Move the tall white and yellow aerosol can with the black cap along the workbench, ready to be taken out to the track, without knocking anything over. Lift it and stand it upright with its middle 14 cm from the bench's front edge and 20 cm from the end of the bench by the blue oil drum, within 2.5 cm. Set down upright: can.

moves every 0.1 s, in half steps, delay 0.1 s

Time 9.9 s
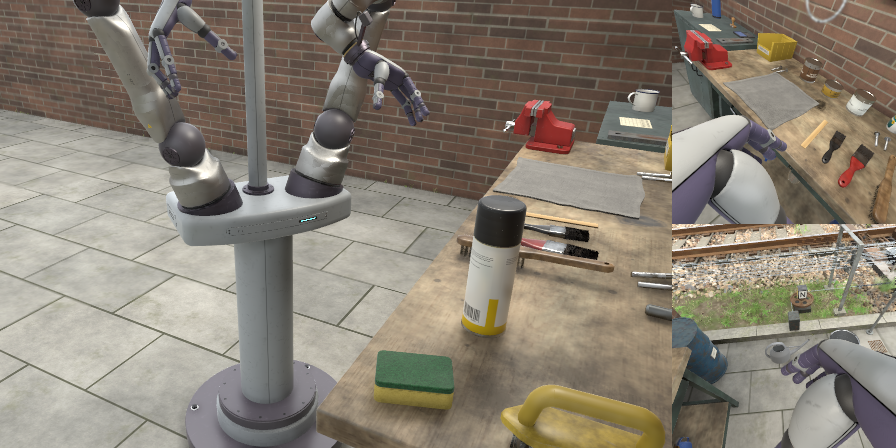C525 R443547502559579484431539439105t516488636i528615637m505616638r482616634 L538572552523568430417475450106t517512636i528385637m506384638r482384634

hold
E495511
E482536
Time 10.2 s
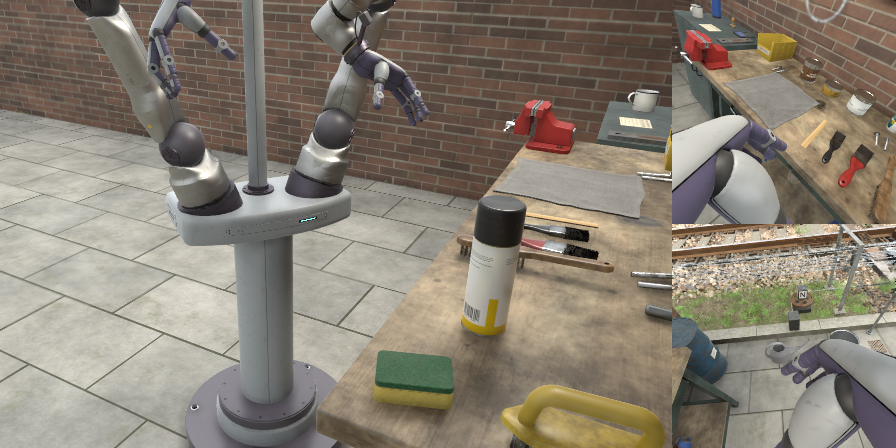C525 R443547502559579484431539439105t516488636i528615637m505616638r482616634 L538572552523568430417475450106t517512636i528385637m505384638r482384634

E467566
E456587
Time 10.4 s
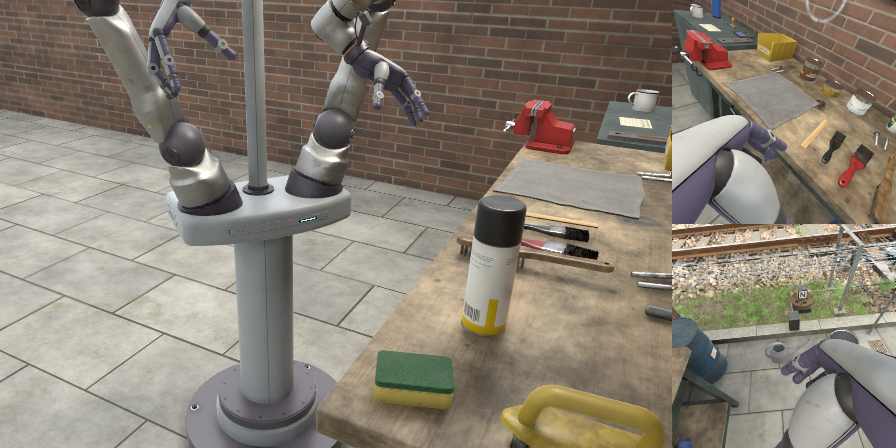C525 R443547502559579484431539439105t516488636i528615637m506616638r482616634 L538572552523568430417475450106t517512636i528385637m505384638r482384634

E456588
E467565
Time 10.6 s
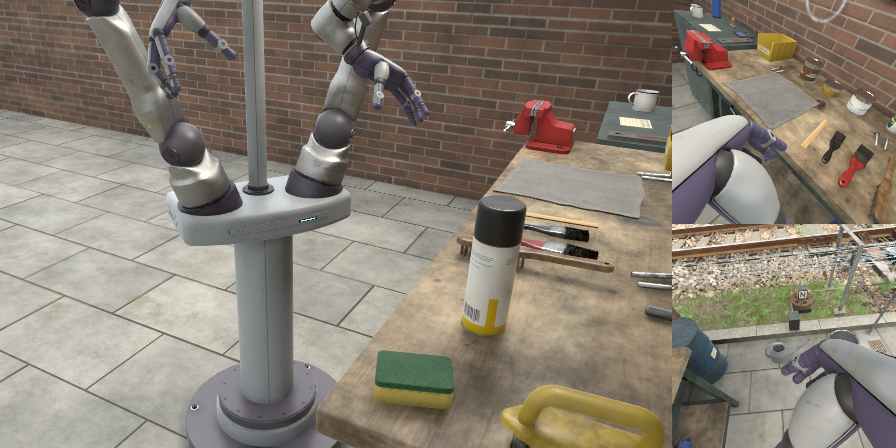C525 R443547502559579484431539439105t516488636i528615637m505616638r482616634 L538572552523568430417475450106t517512636i528385637m505384638r482384634

hold
hold
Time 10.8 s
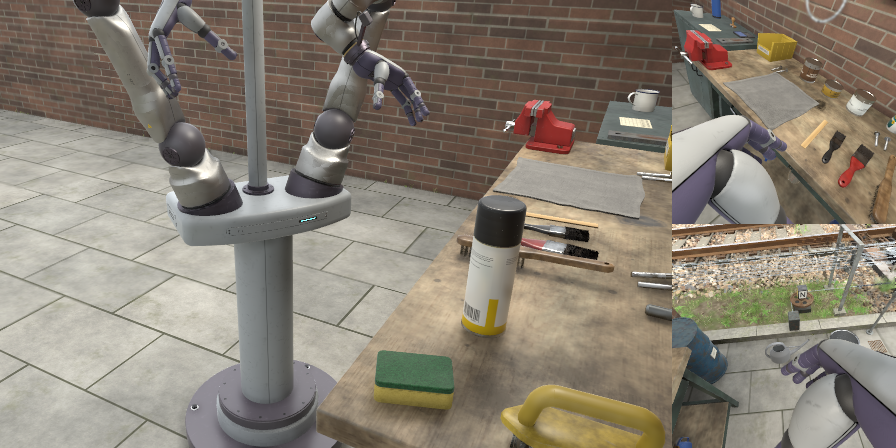C525 R443547502559579484431539439105t516488636i528615637m505616638r482616634 L538572552523568430417475450106t517512636i528385637m506384638r482384634

hold
hold
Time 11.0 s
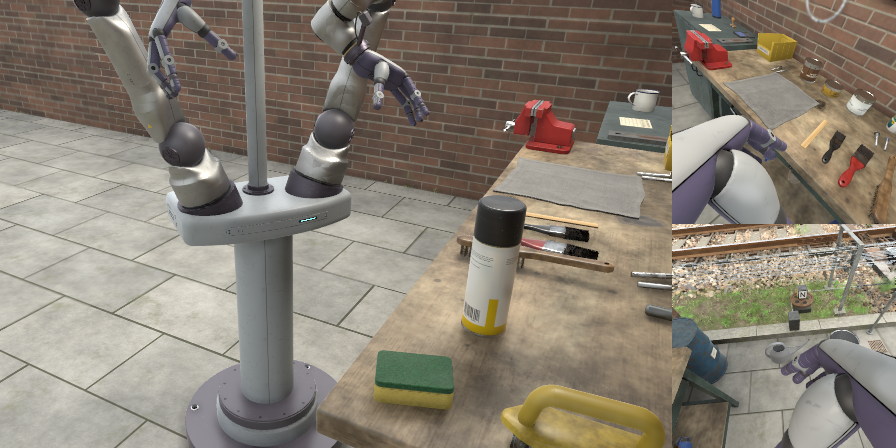C525 R443547502559579484431539439105t516488636i528615637m505616638r482616634 L538572552523568430417475450106t517512636i528385637m506384638r482384634

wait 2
R505502496
R525512477498494496500
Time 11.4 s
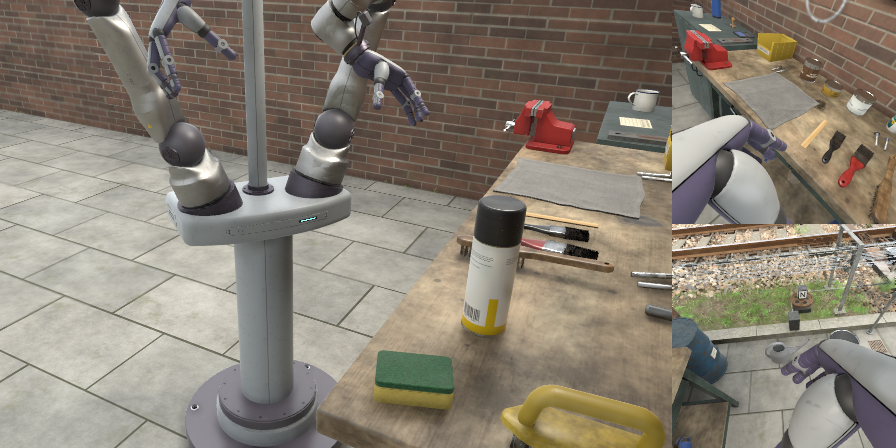C525 R443547502559579484431539439105t516488636i528615637m506616638r482616634 L538572552523568430417475450106t517512636i528385637m506384638r482384634

R546524455495490493500
R559532441493488492500
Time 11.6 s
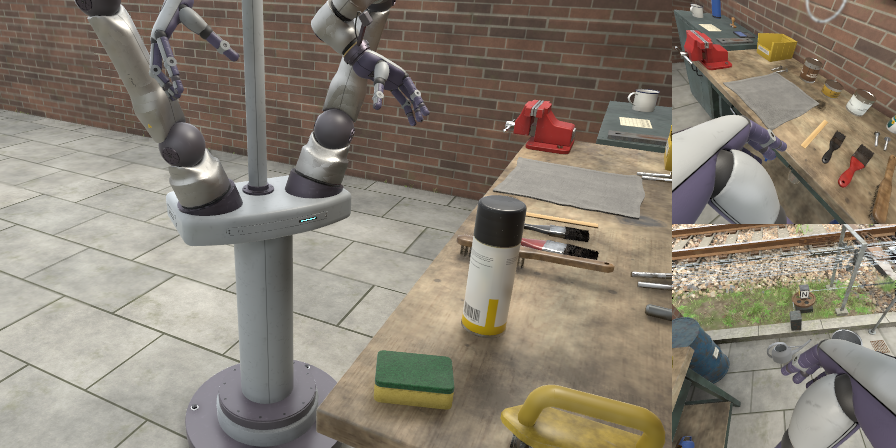C525 R445549499560578484433539437105t516488636i528615637m505616638r482616634 L538572552523568430417475450106t517512636i528385637m506384638r482384634

R564534435493486489500
R564536433491484488500
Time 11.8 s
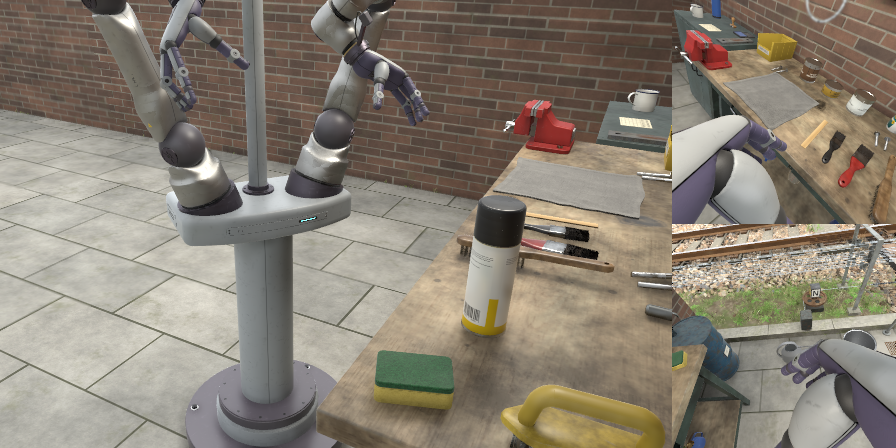C525 R453553491564575486439540432105t516488636i528615637m506616638r482616634 L538572552523568430417476450106t517512636i528385637m506384638r482384634

R564536428489484487500
R563536430489486487500
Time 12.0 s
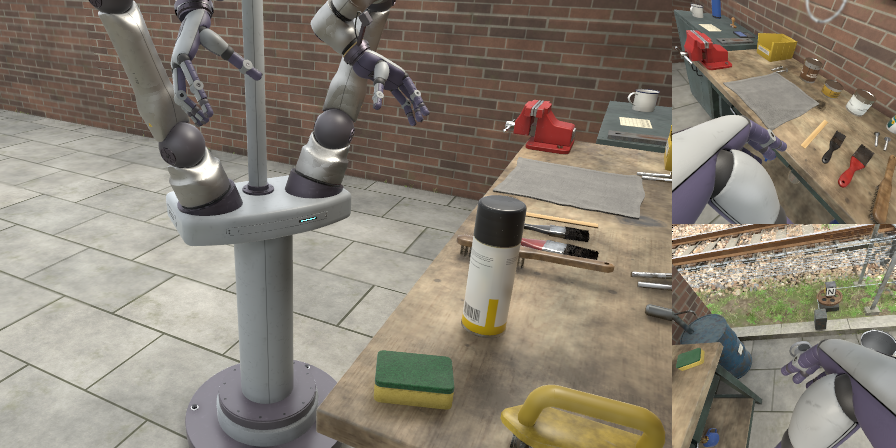C525 R461557484569572488445541427105t516488636i528615637m505616638r482616634 L538572552523568430417476450106t517512636i528385637m506384638r482384634

R564536428488486484500
R561536429488484484500
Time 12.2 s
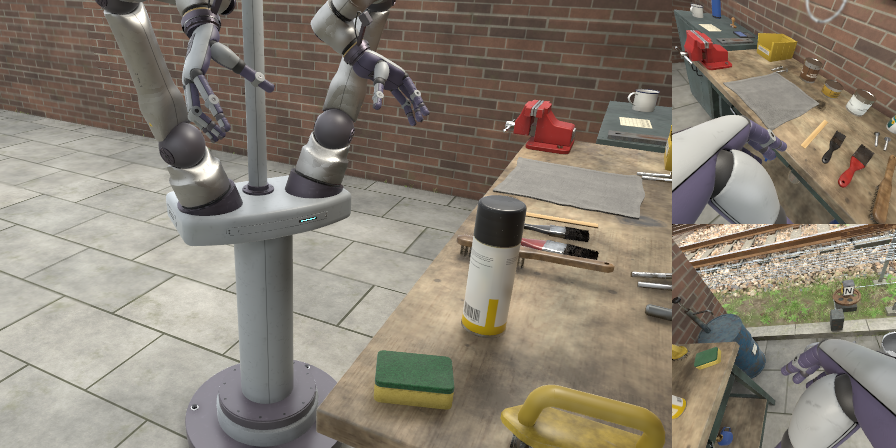C525 R466560478572569489450541424105t516488636i528615637m506616638r482616634 L538572552523568430417476450106t517512636i528385637m506384638r482384634

R562536427488484484500
R564536428487484483500
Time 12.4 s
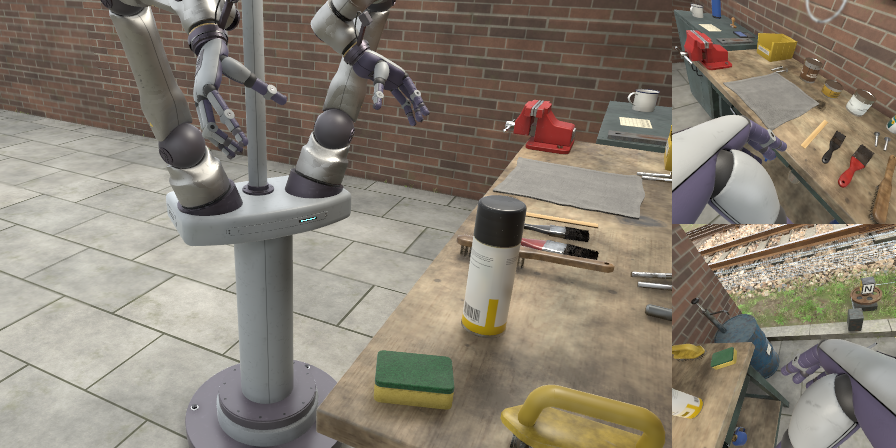C525 R475565469577563492459540418105t516488636i528615637m506616638r482616634 L538572552523568430417476450106t517512636i528385637m506384638r482384634

R566538429486484480500
R566538429486484480500
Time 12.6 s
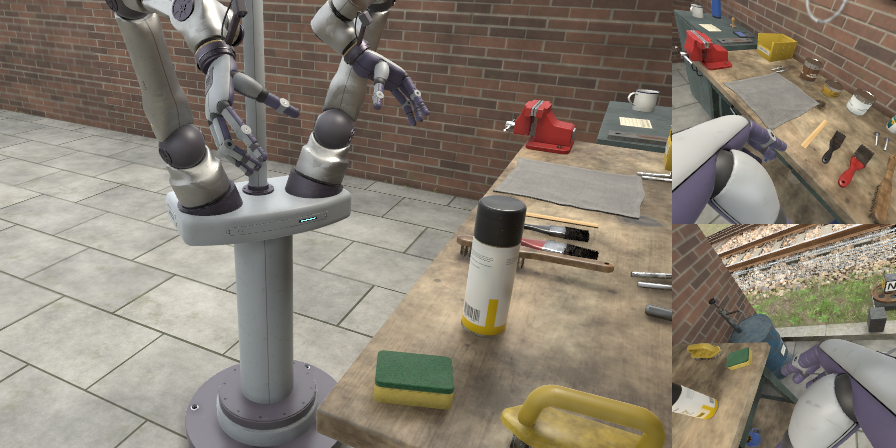C525 R482568461582557494467539414105t516488636i528615637m506616638r482616634 L538572552523568430417476450106t517512636i528385637m505384638r482384634

R567538430486484480500
R568536433484484479500
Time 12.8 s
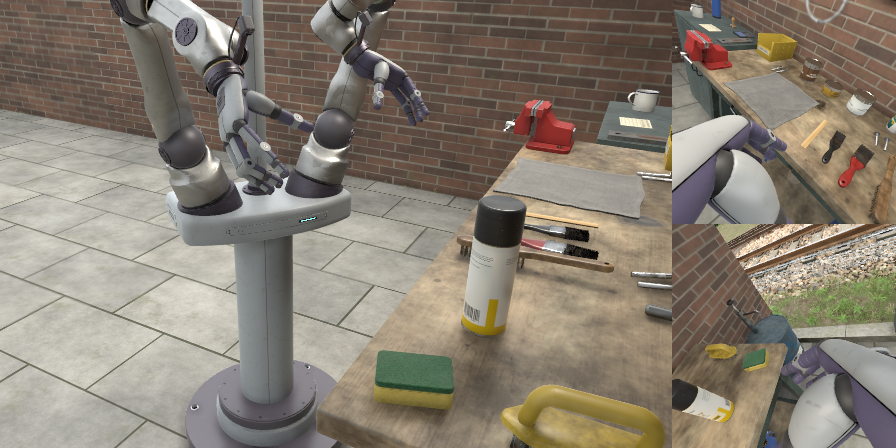C525 R489572454586551497475536410105t516488636i528615637m505616638r482616634 L538572552523568430417476450106t517512636i528385637m505384638r482384634

R569536436482484478500
R572538435481484477500
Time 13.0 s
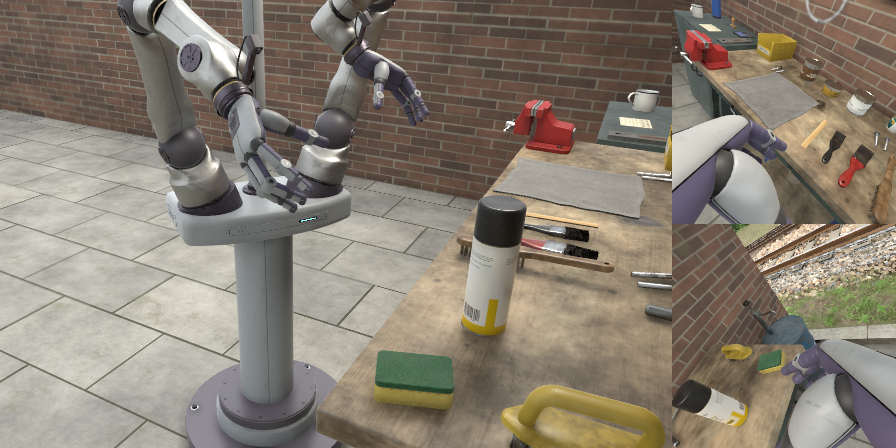C525 R497576447590544499484532407105t516488636i528615637m505616638r482616634 L538572552523568430417476450106t517512636i528385637m505384638r482384634

R572536438480484475500
R569532443480486475500
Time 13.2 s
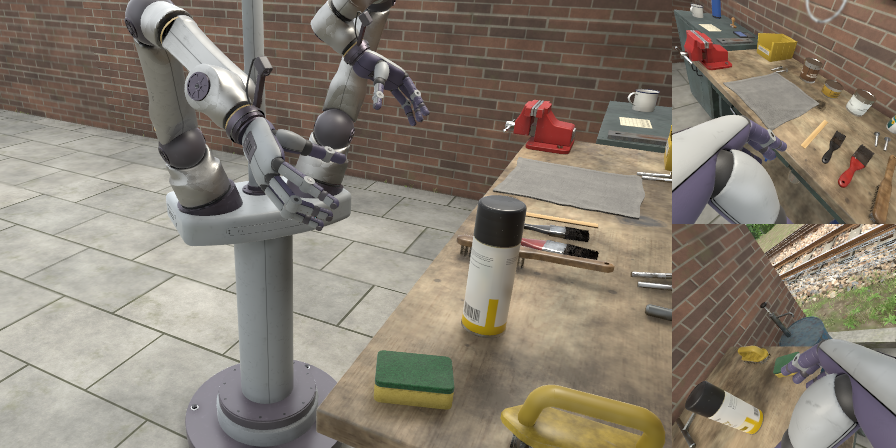C525 R505580441593536502492527404105t516488636i528615637m505616638r482616634 L538572552523568430417476450106t517512636i528385637m506384638r482384634

R571534448479486476500
R569532456477488475500
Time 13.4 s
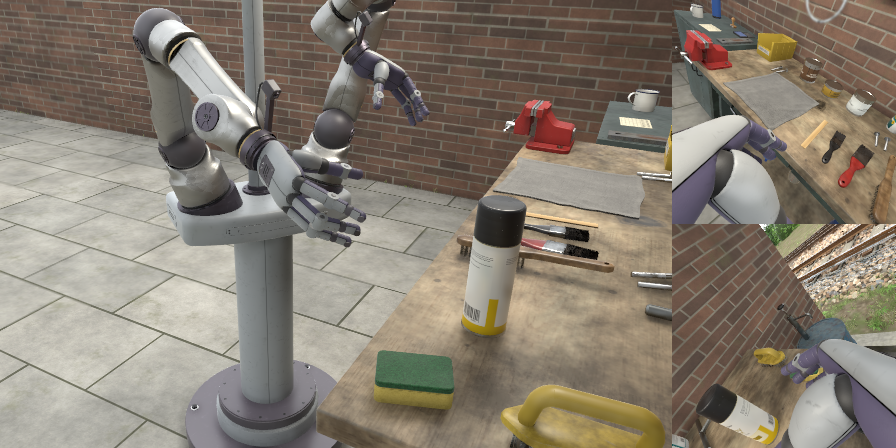C525 R513583435596528505500520402105t516488636i528615637m506616638r482616634 L538572552523568430417476450106t517512636i528385637m506384638r482384634

R567530460477490475500
R557526468481492477500
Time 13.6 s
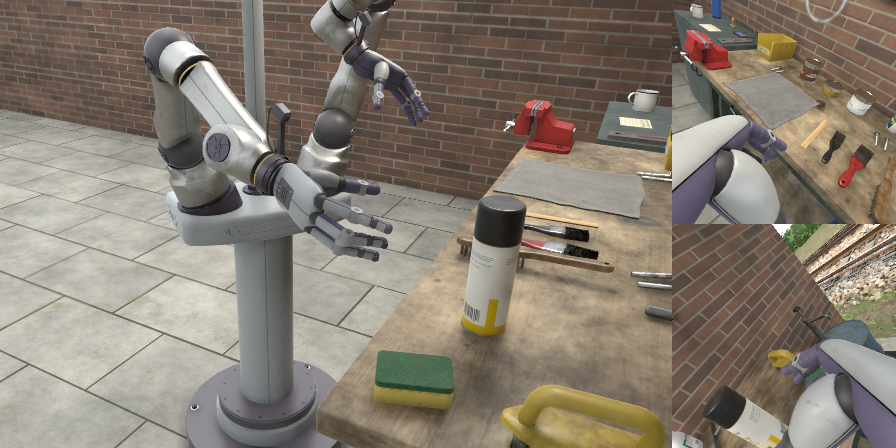C525 R521587430598520508506511401105t516488636i528615637m506616638r482616634 L538572552523568430417476450106t517512636i528385637m505384638r482384634

R544520479485494482500
R525510489490498490500
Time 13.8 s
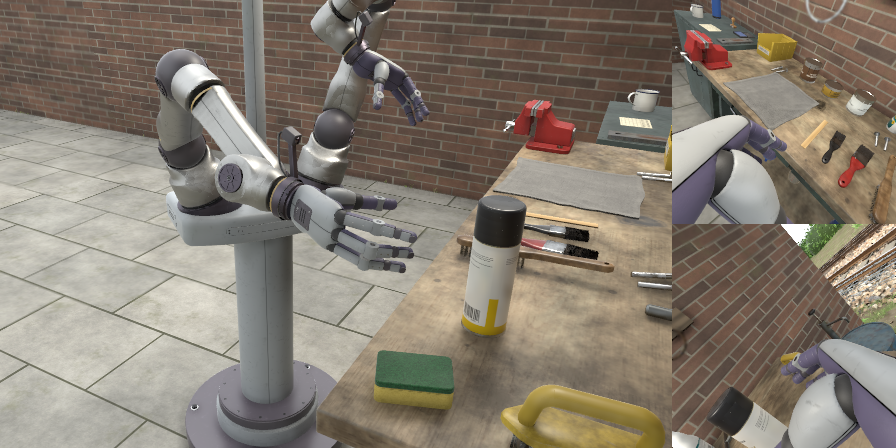C525 R526589427599513510510503401105t516488636i528615637m506616638r482616634 L538572552523568430417476450106t517512636i528385637m506384638r482384634

hold
hold
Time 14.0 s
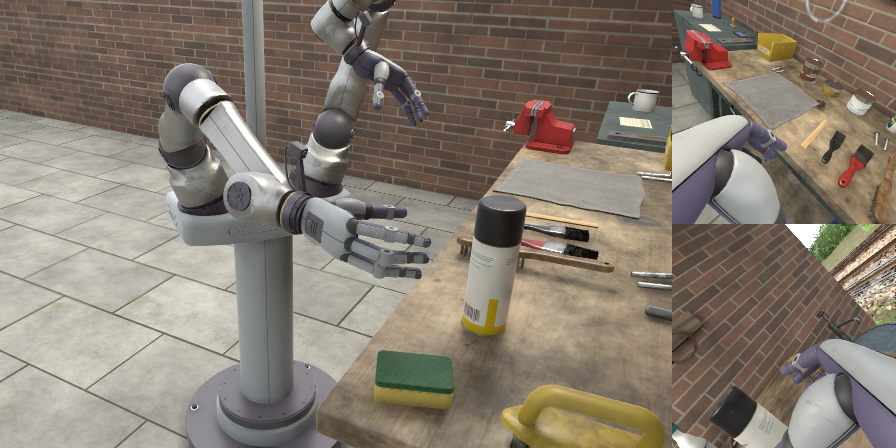C525 R528589426599510510510500401105t516488636i528615637m506616638r482616634 L538572552523568430417476450106t517512636i528385637m505384638r482384634

hold
R527512497500504500500t500502501i500497501m500497500r500497500
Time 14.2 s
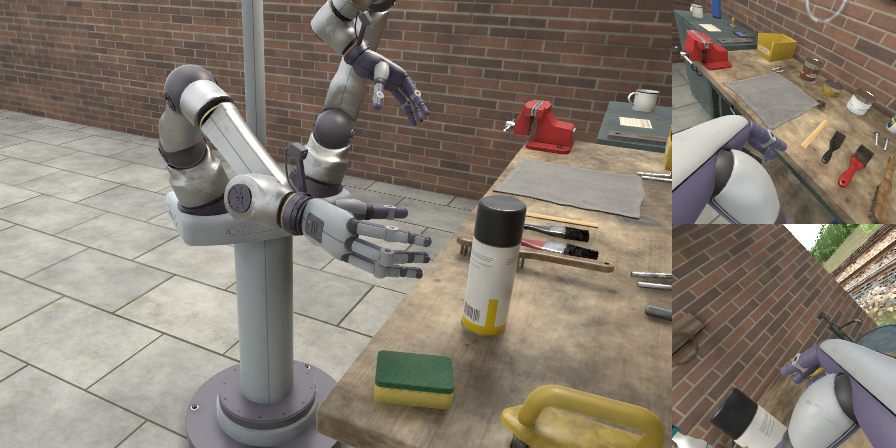C525 R528589426599510510510500401105t516488636i528615637m506616638r482616634 L538572552523568430417475450106t517512636i528385637m506384638r482384634

R553524491500508500500t500508501i499492501m500492500r501492500
R570528494500512500500t500511501i499489501m500488500r501488500
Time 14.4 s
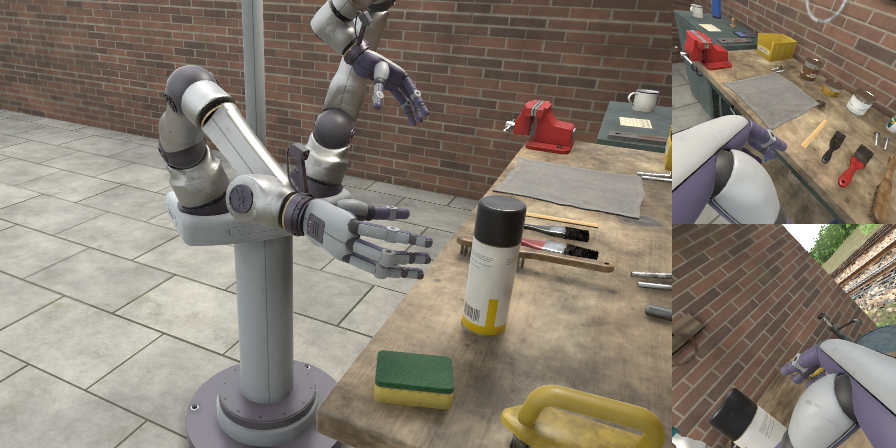C525 R530590426599510509509500400105t516488636i528614638m505615638r482615634 L538572552523568430417476450106t517512636i528385637m505384638r482384634

R571526497500514500500t500506500i499491500m500495500r500495500
R573524500t500504500i500498499m500495500r500495500
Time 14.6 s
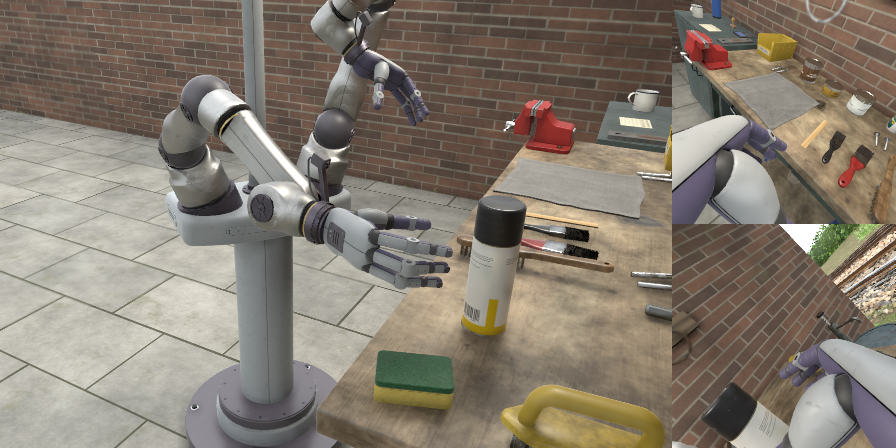C525 R540594425599510504504499400092t517497637i527605639m506606638r483606634 L538572552523568430417476450106t517512636i528385637m506384638r482384634

R569518500t500501500i500502500m500499500
R557510500t500510501i500497501m500496500
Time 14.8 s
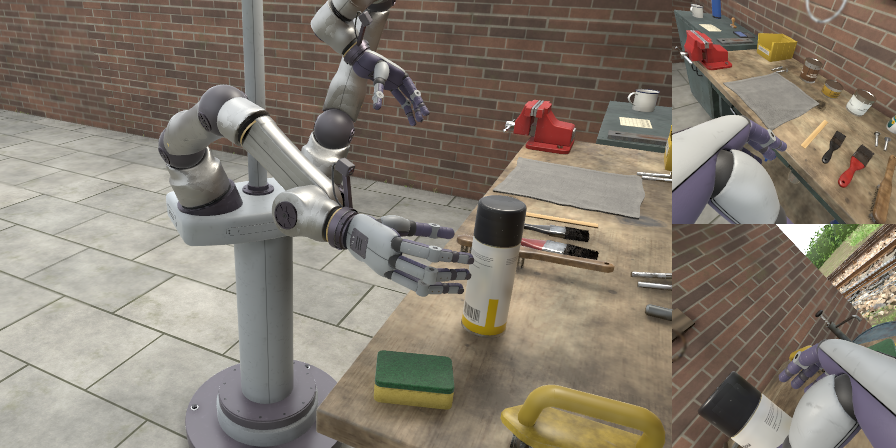C525 R548597425599511502502500400089t517499637i527604638m505605638r483605634 L538572552523568430417476450106t517512636i528385637m505384638r482384634

R546506501t500502500i500498500m500498500
R534504501t500508501i500495500m500497500
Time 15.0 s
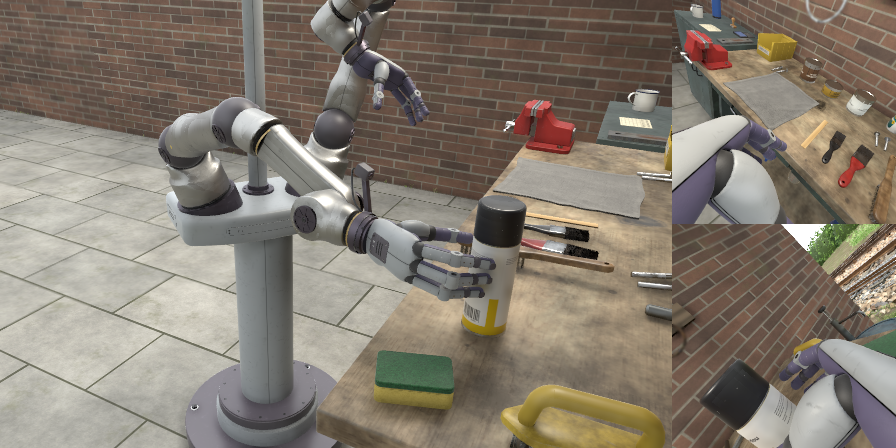C525 R554598425599511502502500400083t517503637i527603639m506603638r484603634 L538572552523568430417476450106t517512636i528385637m506384638r482384634

R522502501t500497499i500502499m500500499
R512500500i500501500m500501500
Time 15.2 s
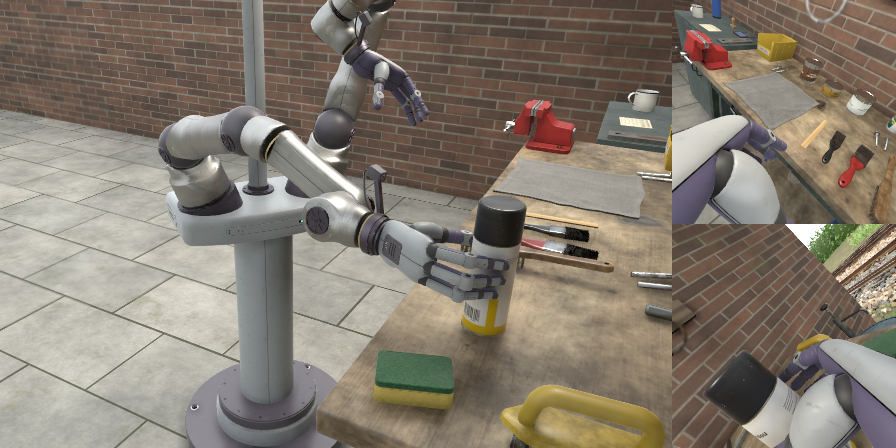C525 R557598425599511502502500400079t517505638i527601639m506602638r484603634 L538572552523568430417476450106t517512636i528385637m505384638r482384634

Rt500495499m500501500
hold
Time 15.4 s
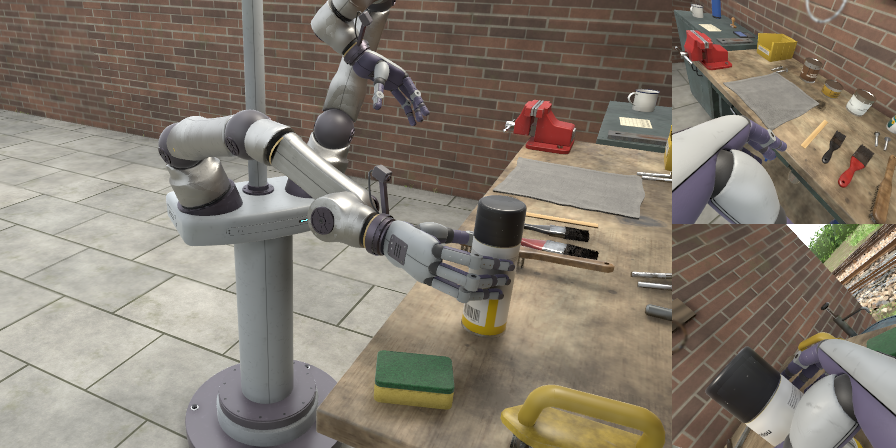C525 R558598425599511501502500400083t517503637i527602638m505602637r484603634 L538572552523568430417476450106t517512636i528385637m506384638r482384634

hold
R503500499t500504500m500497500r500498500
R507500499t500506500i500497499m500495500r500495500
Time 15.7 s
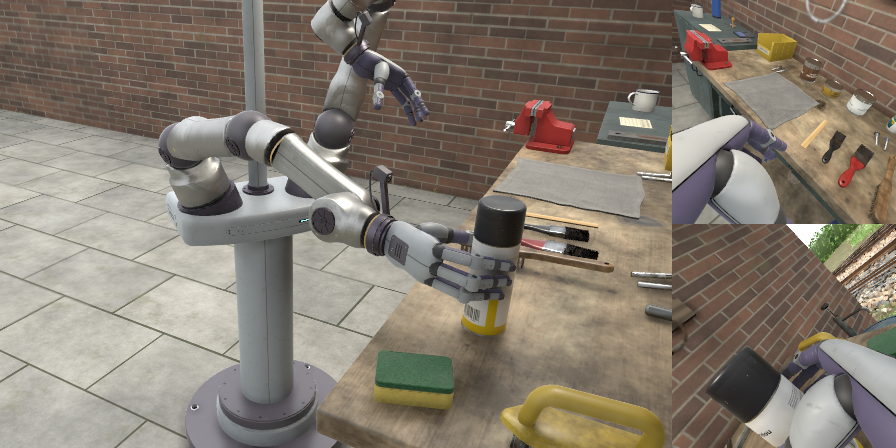C525 R558598425599511501501500400085t517501637i527602639m506603638r484603634 L538572552523568430417475450106t517512636i528385637m505384638r482384634

Rt500506500m500495500
Rt500506500i500496500m500495500r500495500
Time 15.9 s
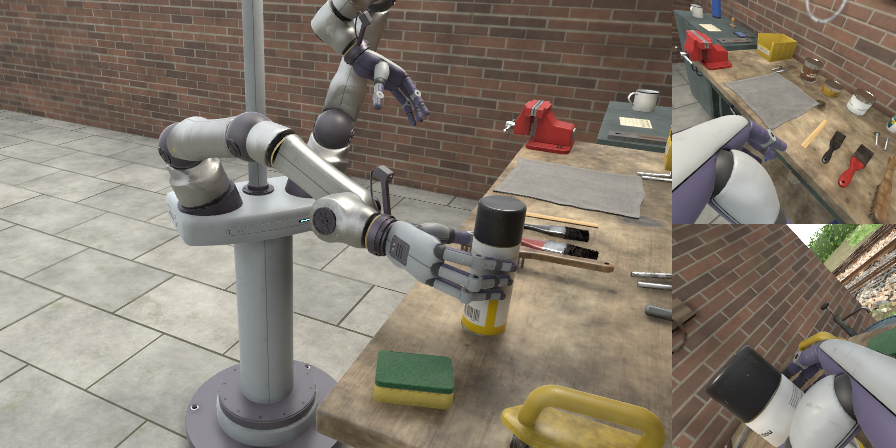C525 R559598425599511501501500400078t517505637i527600638m505599638r484600634 L538572552523568430417475450106t517512636i528385637m506384638r482384634

Rt500506500i499494500m500495500r500495500
Rt500505500i499494500m500495500r500495500
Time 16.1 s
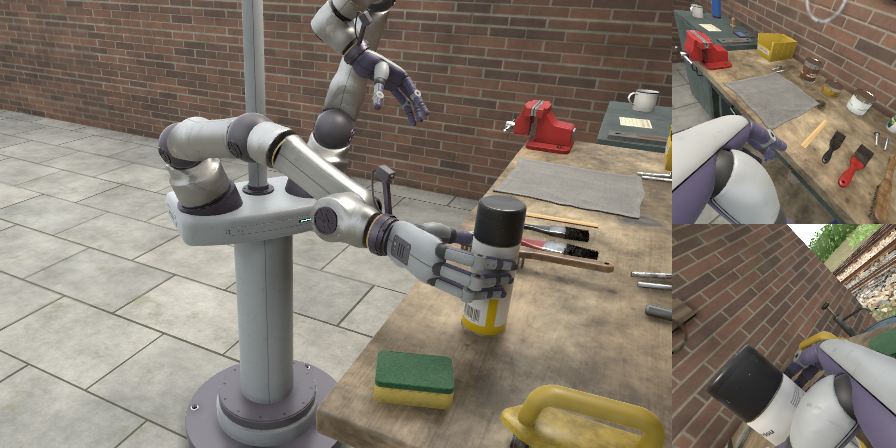C525 R559598425599511501501500400072t517508637i527598638m505596638r484597634 L538572552523568430417475450106t517512636i528385637m505384638r482384634

Rt500505500i500495500m500495500r500495500
Rt500505500i499495500m500495500r500495500
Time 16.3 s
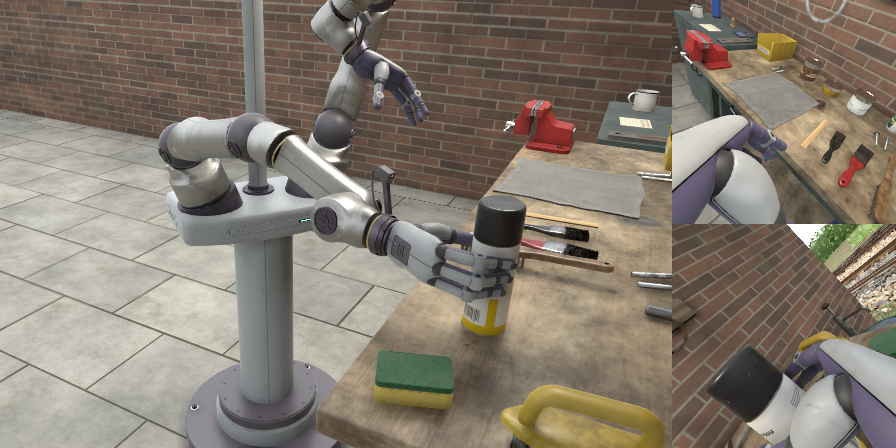C525 R559598425599511501501500400066t517511637i526594638m506593638r484594634 L538572552523568430417475450106t517512636i528385637m505384638r482384634

Ri499495500m500500501r500495500
Rt500499500i500495500m500501500r500500499
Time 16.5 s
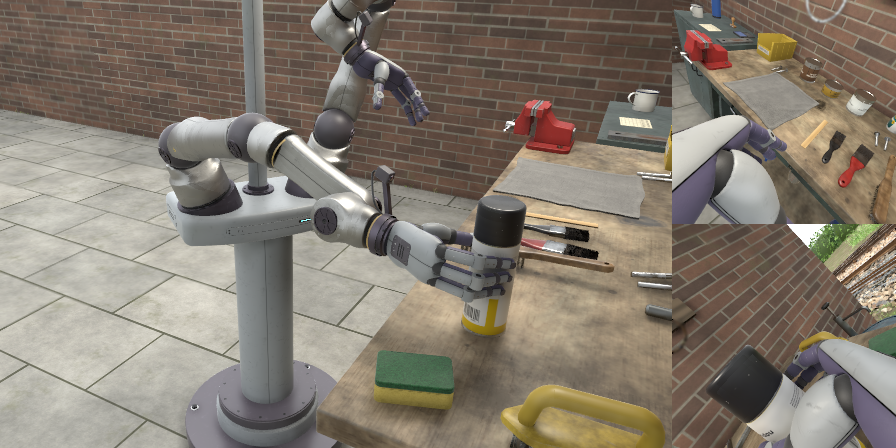C525 R559598425599511501501499400062t517513637i526591638m505592638r485591634 L538572552523568430417475450106t517512636i528385637m506384638r482384634

Rt500510499i500495500m500497499r500499500
R500496500t501522497i499490499m500493498r500497500
R500480500t502531494i499485498m500490498r500496500
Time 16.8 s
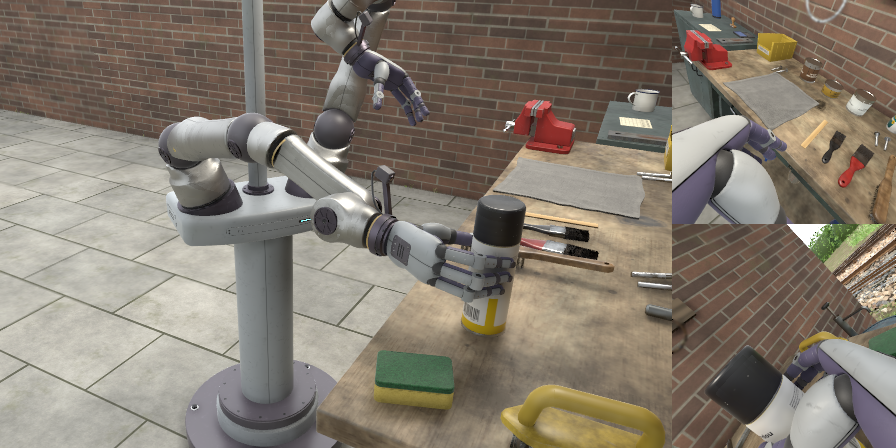C525 R559598425599511501501499400061t517513637i526590638m505592638r485591633 L538572552523568430417475450106t517512636i528385637m505384638r482384634

R498460499501502498500t502529495i499484498r500495500
R494436494501506498500t503530495i499483498m500489499
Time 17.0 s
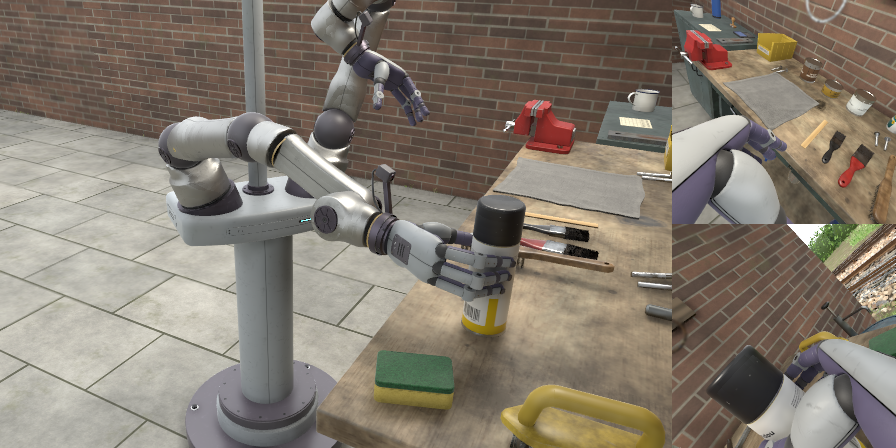C525 R559596425599511501501500400058t516515636i526590638m505591637r485591634 L538572552523568430417475450106t517512636i528385637m506384638r482384634

R490426485500508500500
R480444466500510500500t503530494
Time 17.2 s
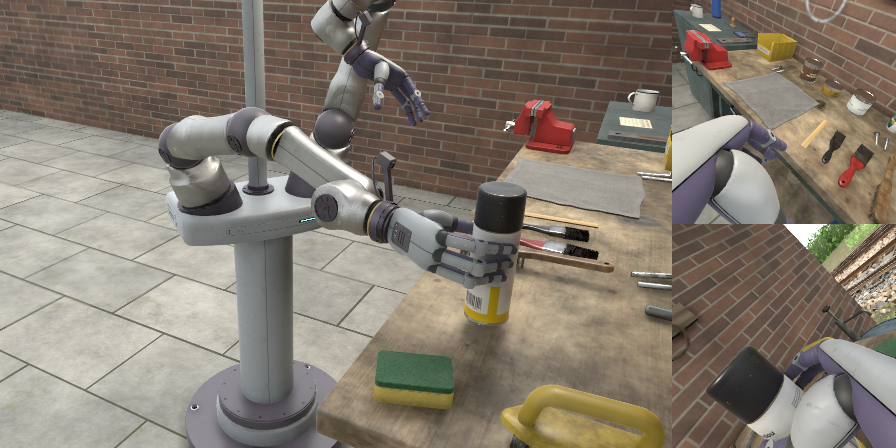C525 R558589423599510499499500400058t516515637i526590638m506590638r485591634 L538572552523568430417475450106t517512636i528385637m505384638r482384634

R475480451500512500500m500490498
R474516453500510500500
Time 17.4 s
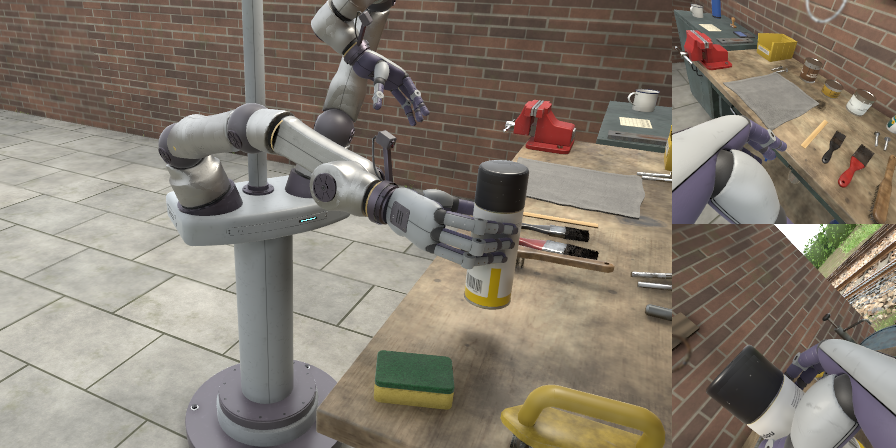C525 R556584419599510495495500400058t516515637i526590638m506590638r485591634 L538572552523568430417475450106t517512636i528385637m505384638r482384634

R481540464500508500500
R489546475
